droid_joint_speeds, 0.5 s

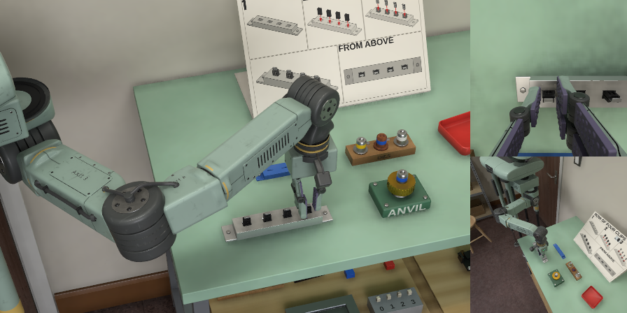R joints 81 100 -83 97 -79 95 122, 670 -272 53, 0 0 -100, -97 26 0, 18. Torso joints 570. Base. Camera 86 -1140 1121, 33 66 -67, 88 -47 -3

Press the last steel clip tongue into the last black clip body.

[0.02, 0.20, 0.20, -0.06, 0.22, 0.18, 0.00, 0.50, 0.000, 0.000, 0.000, 0.000]
